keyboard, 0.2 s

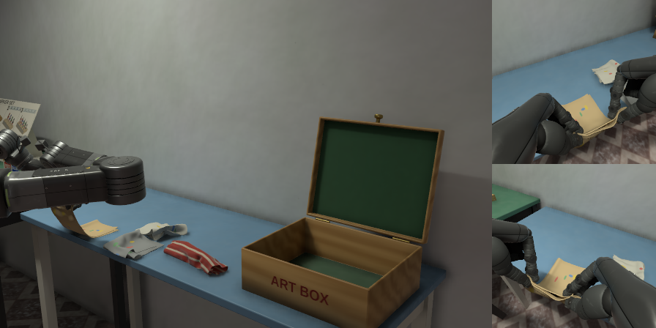R -526 491 1462, -39 90 21, 58 7 81, 0, tips 15 40 125, 25 50 126, 5 51 126, -11 43 56, -22 42 51. L -592 491 1518, 28 89 -35, -68 -7 -73, 0, tips 13 -39 125, 21 -50 125, 2 -49 125, -10 -43 56, -22 -41 51. Base. Camera 615, 0 25 97, 100 1 0

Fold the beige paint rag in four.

R> a1 r3 s1 k1 j1 L> a1 r3 s1 k1 j1
